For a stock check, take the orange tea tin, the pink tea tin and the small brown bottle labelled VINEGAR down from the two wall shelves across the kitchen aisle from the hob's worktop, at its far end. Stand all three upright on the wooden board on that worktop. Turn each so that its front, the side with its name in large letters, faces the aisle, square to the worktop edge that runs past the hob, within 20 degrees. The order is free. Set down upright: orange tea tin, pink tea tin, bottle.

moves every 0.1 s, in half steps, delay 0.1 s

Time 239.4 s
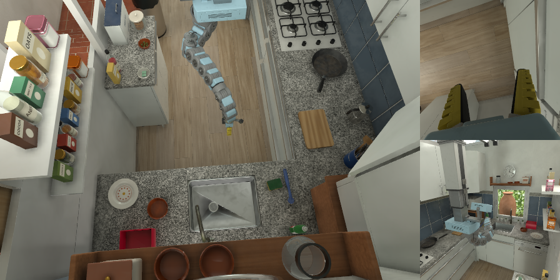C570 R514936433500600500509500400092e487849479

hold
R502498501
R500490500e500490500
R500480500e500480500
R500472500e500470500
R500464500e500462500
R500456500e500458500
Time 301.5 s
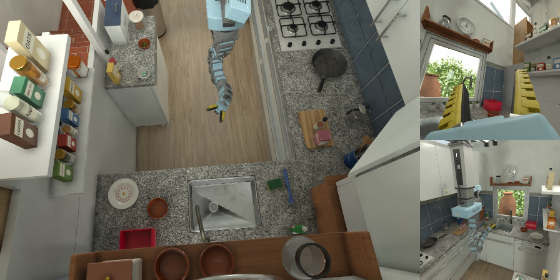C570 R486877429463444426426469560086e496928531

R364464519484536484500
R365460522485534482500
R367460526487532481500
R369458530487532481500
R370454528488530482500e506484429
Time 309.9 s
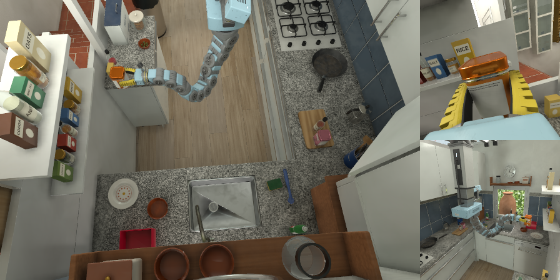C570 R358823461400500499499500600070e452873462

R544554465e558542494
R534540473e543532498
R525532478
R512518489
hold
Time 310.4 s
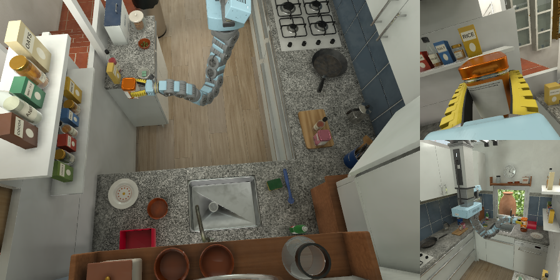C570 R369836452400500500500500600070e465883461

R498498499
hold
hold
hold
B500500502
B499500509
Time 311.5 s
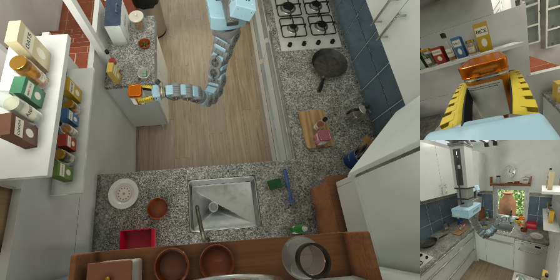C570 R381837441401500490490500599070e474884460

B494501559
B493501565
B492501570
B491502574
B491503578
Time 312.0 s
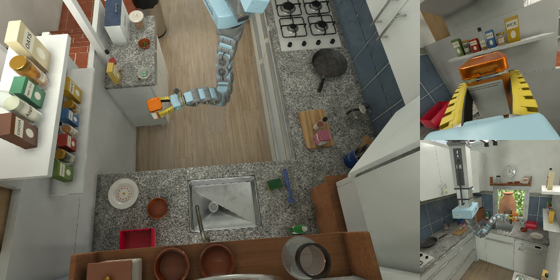C570 R413837419406500466466500594070e498884459

B491504580
B491504581
B491504580
B492505578
B493506576
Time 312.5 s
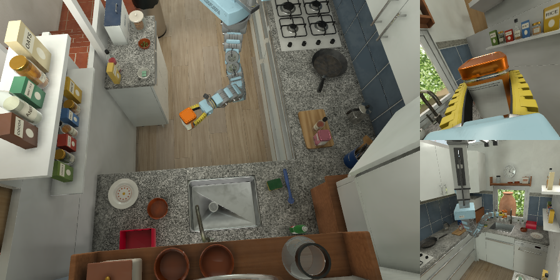C570 R461837404421500439439500579070e529884468

B494505572
B494505568
B495505562
B496505556
B497504548
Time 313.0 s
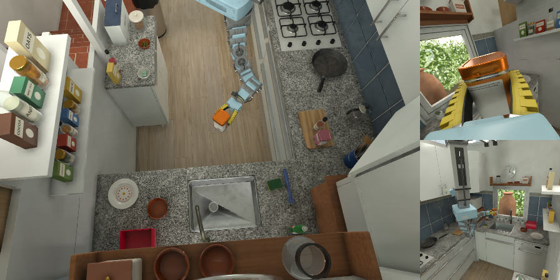C570 R505837403439500421421500561070e555884483

B497504540
B498503531
B499502523
B499501513
hold
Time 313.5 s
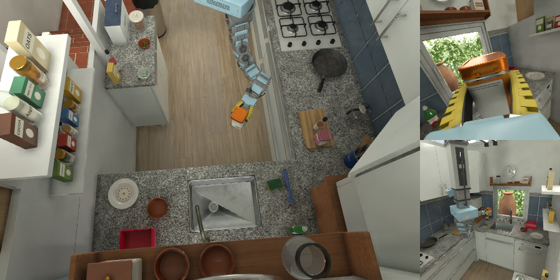C570 R527837407450500414414500550070e567884494

hold
hold
hold
hold
R514506505500498500500
R528514512500496500500
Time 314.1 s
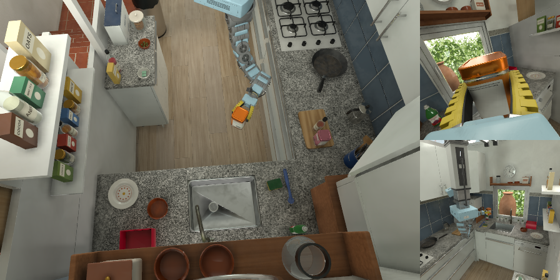C570 R527837407450500414414500550070e567884495

R547526521500496500500
R562534526500494500500
R582546536500490500500
R595556542500488500500e530544575
R603560545500486500500
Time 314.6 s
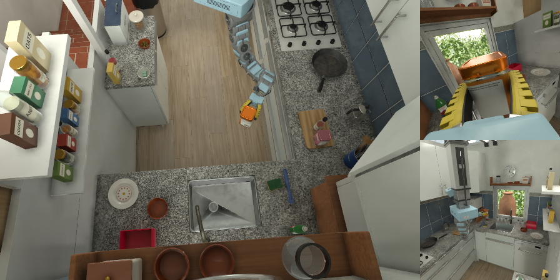C570 R541845413455500411411500545070e575890506

R604558546500484500500
R606560548500484500500
R606560550500484500500e513538575
R608558549500484500500e508536569
R606558550500482500500e507534566
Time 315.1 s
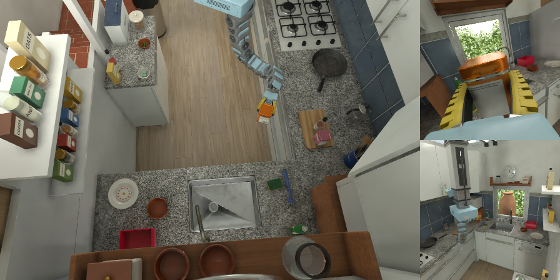C570 R570861426468500405405500532070e581901528

R606558550500482500500e505532562
R605558552500482500500
R605556552500482500500
R607558553500480500500
R607558553500480500500
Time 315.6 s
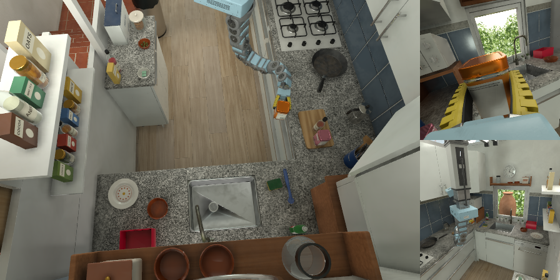C570 R599878441484500401401500516070e583909544

R604560554500482500500
R604560554500482500500e508522527
R604560554501480498500e510520524
R605562552503480500500e515516520
R605560549502480501500
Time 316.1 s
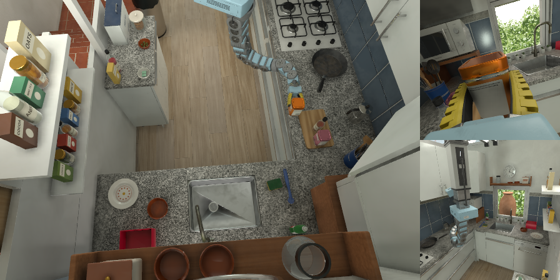C570 R628895456501499400400500499070e586916554

R608560544502480501500
R608562537500480500500
R605566525501480498500
R600570514503482500500
R581566503503488502500
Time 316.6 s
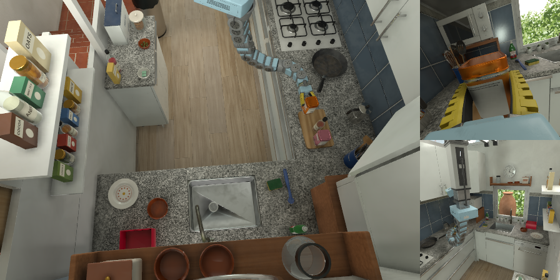C570 R657912467518498402402500482070e594918555

R559556493503492502500
R535544488
R520528489
R510510492
hold
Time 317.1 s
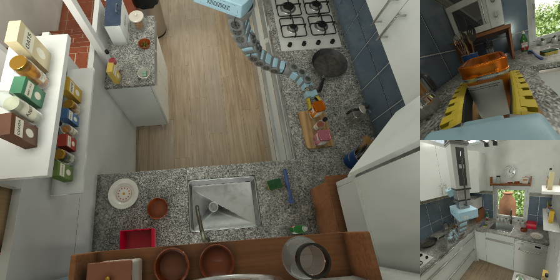C570 R672926466525500403403500475070e604917550

hold
hold
R500512497
R500524497
R501526498
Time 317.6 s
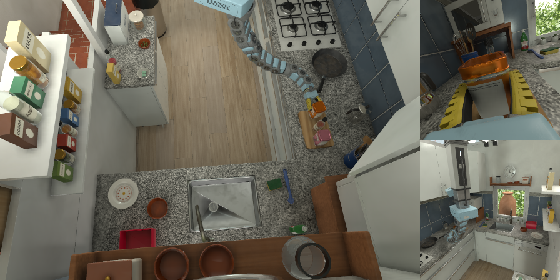C570 R673928466525500403403500475070e604917549

R502524497
R501522498
R502514501
R502506501501500498500
hold
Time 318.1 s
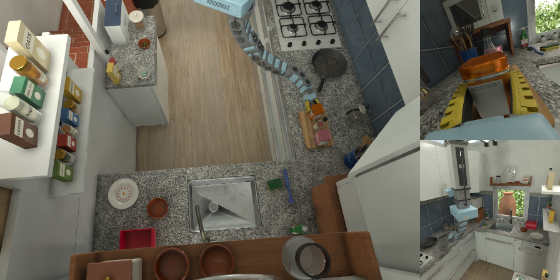C570 R672934465525500403403499475070e606917548

R500502500
hold
R500504500500500500519
hold
hold
hold
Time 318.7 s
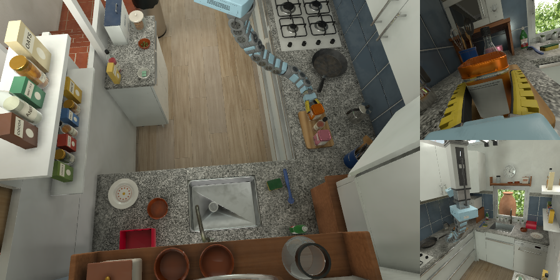C570 R673934465524500403403500476083e606917548

hold
R500500500
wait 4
R500502500
hold
hold
hold
R496500517
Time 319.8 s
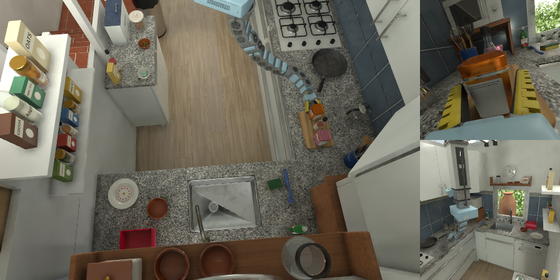C570 R673935465525500403403500475090e606917548

R491498533
R483494549
R478484556
R463474560
R450456560498500499500
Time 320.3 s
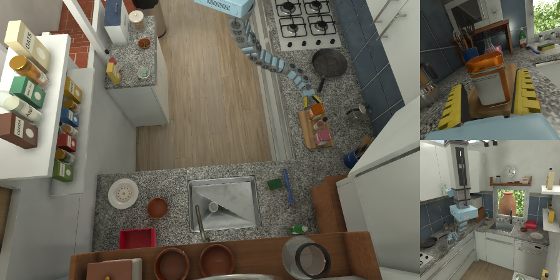C570 R669933475525501403403500475090e600920556

R440446543
R437442527
R448448512
R462464505
R480480501
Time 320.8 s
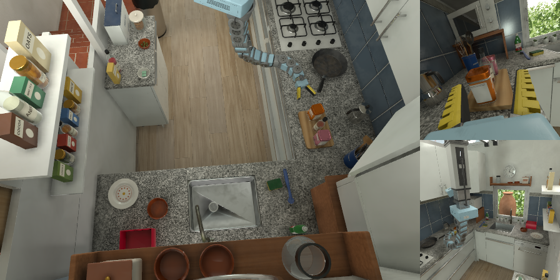C570 R655920485525501403403500475090e585922569

R493490500
hold
hold
hold
hold
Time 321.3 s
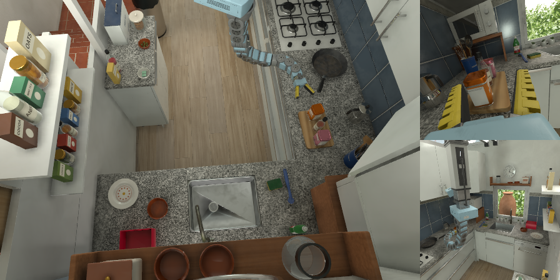C570 R652917486525500403403500475090e583922570

hold
hold
hold
hold
hold
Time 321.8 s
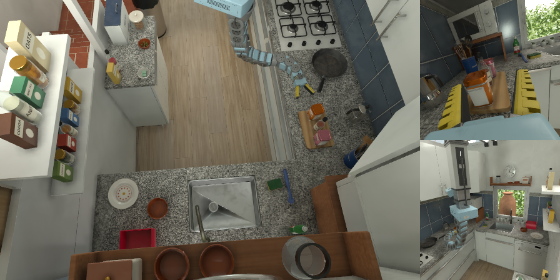C570 R652917486525500403403500475090e583922570

hold
hold
hold
hold
hold
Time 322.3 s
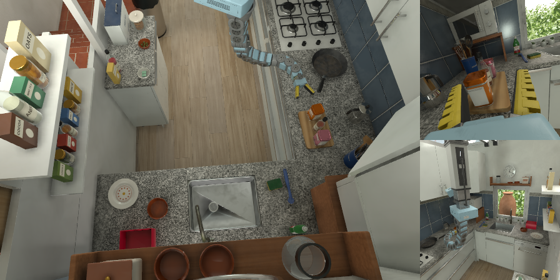C570 R652917486525500403403500475090e583922570

done
